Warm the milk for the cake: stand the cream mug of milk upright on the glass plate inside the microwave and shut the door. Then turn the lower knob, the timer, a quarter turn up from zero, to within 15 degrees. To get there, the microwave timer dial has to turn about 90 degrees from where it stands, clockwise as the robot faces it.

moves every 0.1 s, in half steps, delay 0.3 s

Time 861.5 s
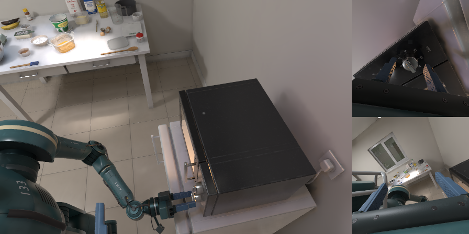C551 R460568272479507597594530518110e478633189 L508707319598501520485567573067e406695364

L445500484
L467500491
hold
hold
hold
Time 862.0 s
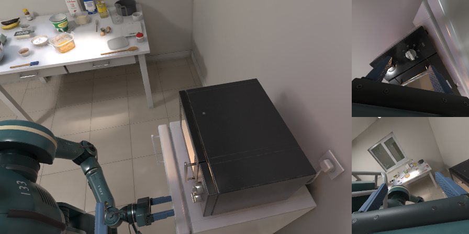C551 R460568272479507597594530518110e478633189 L489707313598501520485567572084e395697365

hold
L500500500
L500502500
hold
hold
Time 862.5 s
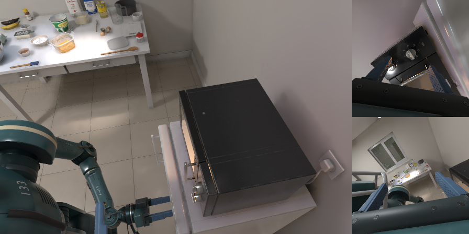C551 R460568272479507597594530518110e478633189 L489707313598501520485567572084e394697365

hold
hold
hold
hold
hold
